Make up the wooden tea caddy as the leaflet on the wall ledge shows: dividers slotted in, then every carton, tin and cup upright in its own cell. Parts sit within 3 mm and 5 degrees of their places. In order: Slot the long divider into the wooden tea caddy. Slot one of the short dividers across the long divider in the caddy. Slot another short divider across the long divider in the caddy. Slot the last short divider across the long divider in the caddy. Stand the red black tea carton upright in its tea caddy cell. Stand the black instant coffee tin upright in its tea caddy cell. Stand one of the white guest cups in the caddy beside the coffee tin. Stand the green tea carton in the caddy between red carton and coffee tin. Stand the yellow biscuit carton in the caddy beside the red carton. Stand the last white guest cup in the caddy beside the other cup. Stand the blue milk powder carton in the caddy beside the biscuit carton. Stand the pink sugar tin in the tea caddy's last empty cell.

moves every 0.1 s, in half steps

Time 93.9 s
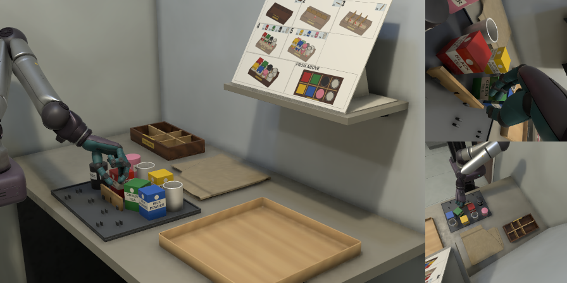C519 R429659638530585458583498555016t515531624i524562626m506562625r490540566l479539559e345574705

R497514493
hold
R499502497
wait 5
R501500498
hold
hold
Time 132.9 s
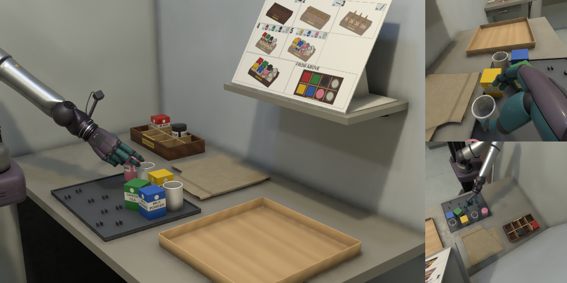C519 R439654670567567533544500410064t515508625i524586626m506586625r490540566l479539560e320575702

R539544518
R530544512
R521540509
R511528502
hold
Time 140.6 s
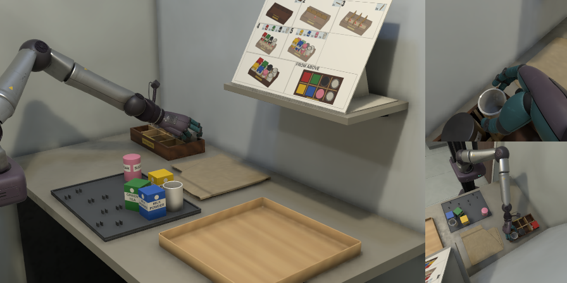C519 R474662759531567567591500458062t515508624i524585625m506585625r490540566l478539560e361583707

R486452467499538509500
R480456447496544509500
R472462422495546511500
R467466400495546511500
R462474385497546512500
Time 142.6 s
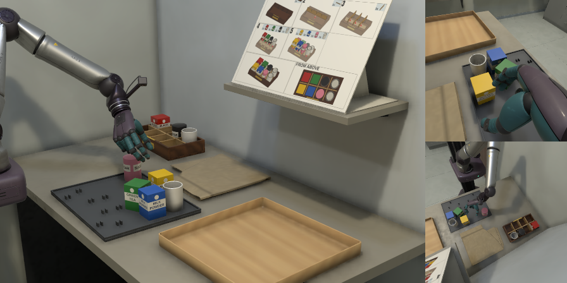C519 R447649668553585497486505401062t515508624i524586625m506585625r490540566l478539560e347558692

R464496375496546509500
R465496380496544509500
R470496395496538509500
R476498418497530508500
R484498444498522506500
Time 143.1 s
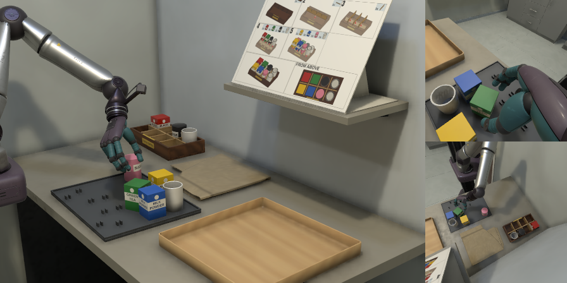C519 R440649644544588481458501409062t515508624i524586625m506585625r490540566l478539560e353557690

hold
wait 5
R499500497
hold
hold
R510518492m500501500
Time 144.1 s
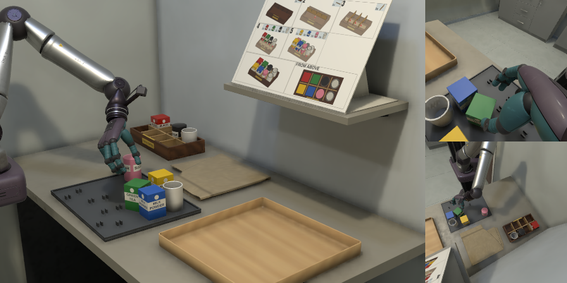C519 R439649641541588478453500412062t515508624i524586625m506585625r490540566l478539560e355557690

R518536488
R523552486
R522556488e546534518
R516552489e540530516
R511544490e533526512
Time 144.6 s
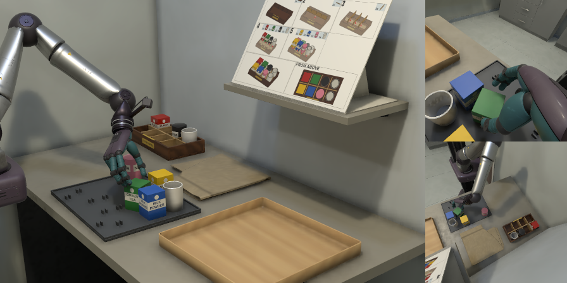C519 R443658639541588478453500412063t515508624i524586625m506586625r490540566l478539560e363562693

R507528493e521518509
Re511510505
R499504497
hold
hold
hold
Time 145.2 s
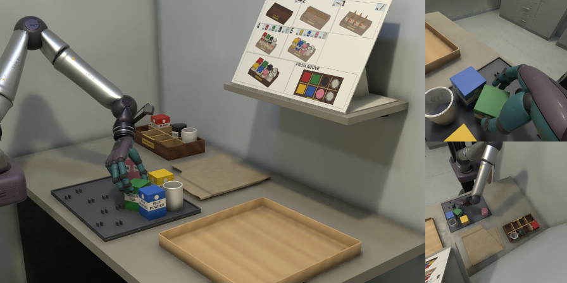C519 R443661638542588478453500412063t515508624i524586625m506586625r490540566l478539560e365565694

R499500497t500506500i500494500m500494500
R499502497t500502500i500499500m500499500
R499504497t500507500i499497500m500497500r500500498l501500499
Rt499504500i500495500m500495500r500501500l501500500
Ri500495500m500495500
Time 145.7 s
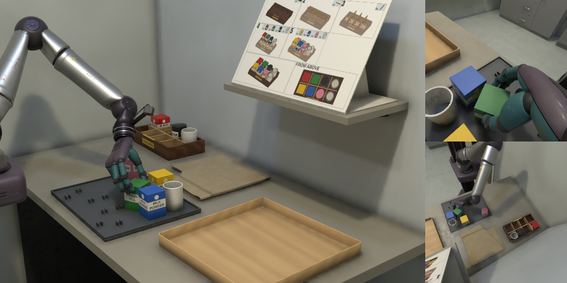C519 R443662638542588478453500412052t515514625i524580626m506580625r490540566l479539559e365565694

Rt500499500i500500499m501500500r500500501
Rt500505500i499500500m500500499
Rt501510499i499497500m500498500r500500497l500500497
Rt501510499i500495500m500496500
Rt500510499i500494500m500494500r500500497
R499488497i500493499m500493499r500500497l501500498
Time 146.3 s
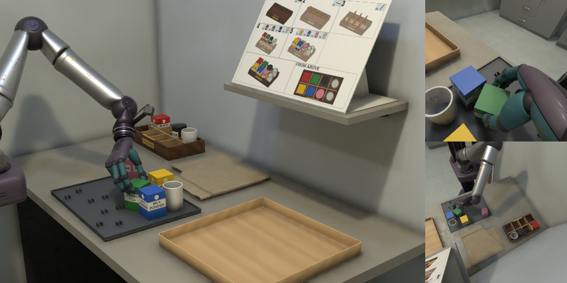C519 R443662638541588478453500412050t515516625i524580626m507580625r490540563l479539557e365565694

R501464498l501501498
R501436498500498500500r500500497l501501498
R500416500500490500500t501511499m499495499r500500497l500500498
R499412502500480500500e445442455
R497422508500466500500r500501497l500500498e439440451
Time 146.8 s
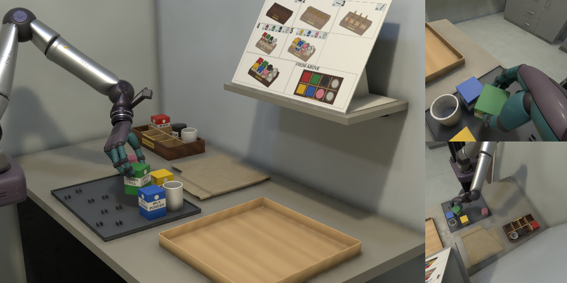C519 R444648639543588481459500409049t515515625i524579625m506579625r490540559l479540553e359558690

R499438516500458500500e437446450
R500450529498452499500e438454453
R503458543498450499500m500495499r499501499l500501499e441460455
R505464555500450500500
R506470568501450498500
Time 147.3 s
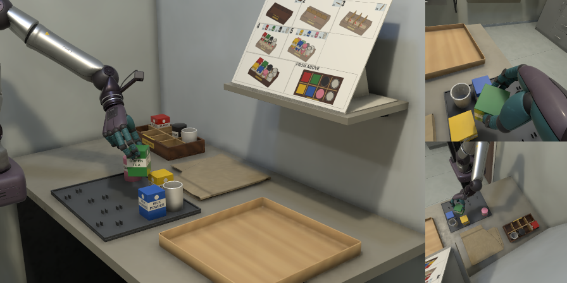C519 R444639647547588496492500400049t515515625i524579625m506579625r490542557l479541552e347548680

R506476580501450498500r500501499l500501499
R506482594500450500500
R507488607500450500500
R509492615500450500500
R509498620500450500500
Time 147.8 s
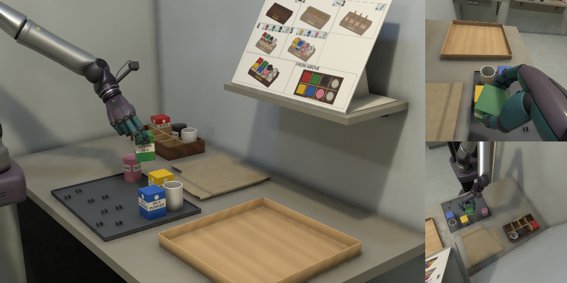C519 R446636669545588512527500404049t515515625i524579625m506579625r490542556l478542551e340545675

R510500618500450500500
R510504614500450500500
R510504606503450499500
R509504604503450499500
R509502601503450499500
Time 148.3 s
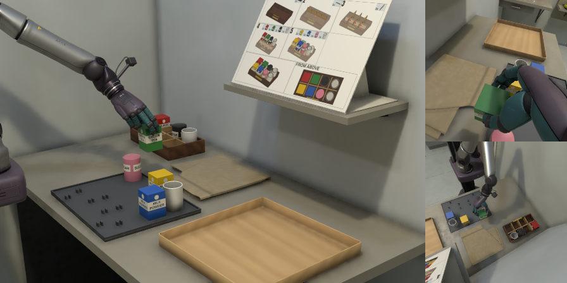C519 R448637693538588528559500419049t515515625i524579625m506579625r490542556l478542551e339545675

R511502602500450500500
R511502602500450500500
R511504602500450500500
R511502602503450499500
R509502604503450499500
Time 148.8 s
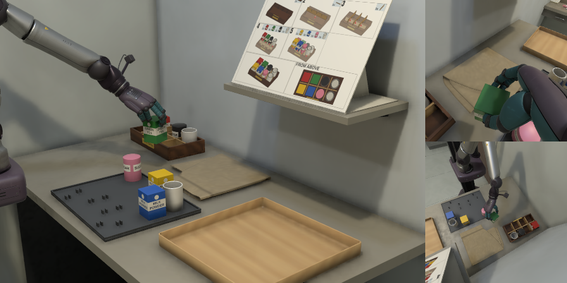C519 R449638715526588539583500444049t515515625i524579625m506579625r490542556l478542551e344545676

R511502602503450499500
R511502605500450500500
R512502603500450500500
R511502605500450500500
R511504605502450501500
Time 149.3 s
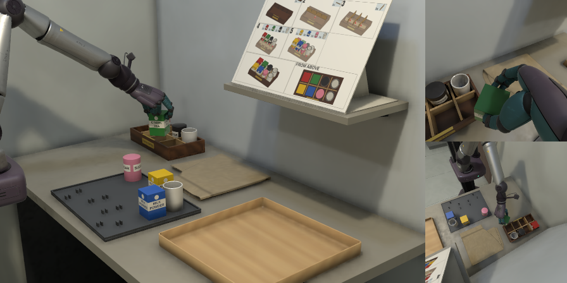C519 R451639737511589545597500477049t515515625i524579625m506579625r490542556l478542551e355546675

R511502605502450501500
R513502606503450499500
R511502605503450499500
R511502605503450499500
R511502605502450501500
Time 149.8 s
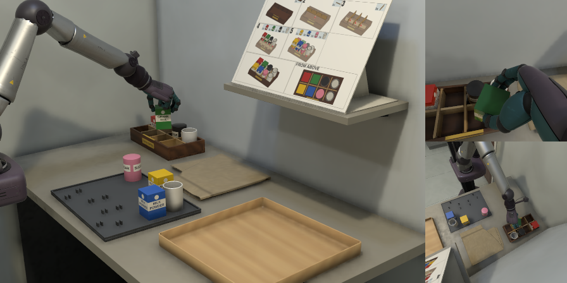C519 R453640760494589546599500512049t515515625i524579625m506579625r490542556l478542551e374551673

R513502606502450501500
R513502606502450501500
R512500603503450499500
R513500599503452499500
R511500586503460499500
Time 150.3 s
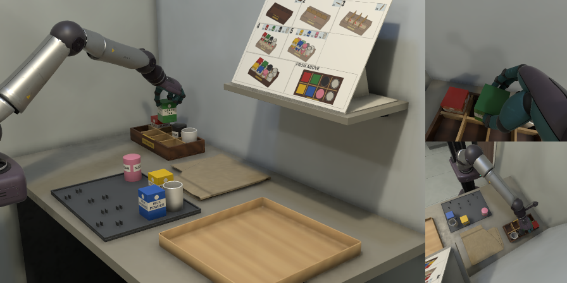C519 R455641781479588542589500546049t515515625i524579625m506579625r490542556l478542551e396566673

R508502565502468501500
R505502541500480500500
R501500520
hold
R497498501502498501500
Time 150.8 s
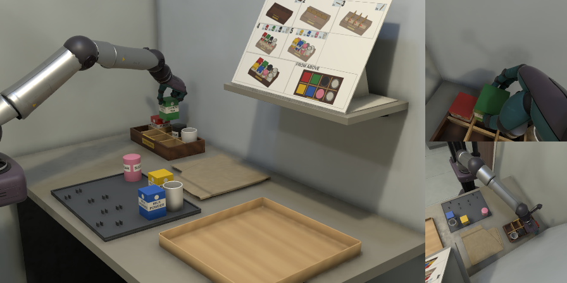C519 R455641788474588539583500555049t515515625i524579625m506579625r490542556l478542551e403577676

hold
hold
hold
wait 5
R499520497e509514501
R498544496e512522503
